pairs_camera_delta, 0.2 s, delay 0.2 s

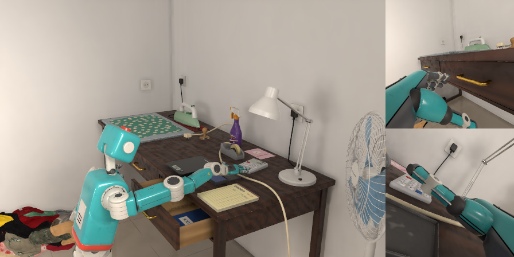R 200 213 1650, 36 61 70, 84 -54 3, 61, tips 79 12 38, 16 82 76, 3 84 79, -12 95 65, -25 81 57. L -381 228 1918, 73 34 59, 28 64 -71, 63, tips 10 8 81, 14 -69 82, 3 -70 83, -8 -70 80, -19 -69 68. Camera 832, 0 -96 -28

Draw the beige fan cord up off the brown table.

R: position x=+0 y=+1 z=+0 grip=+1 thumb thumb_x=+0 thumb_y=+0 thumb_z=+0 index index_x=-1 index_y=+0 index_z=+0 middle middle_x=+0 middle_y=+0 middle_z=+0 ring ring_x=+0 ring_y=+0 ring_z=+0 little little_x=-1 little_y=+1 little_z=-1 | L: position x=+1 y=+14 z=+4
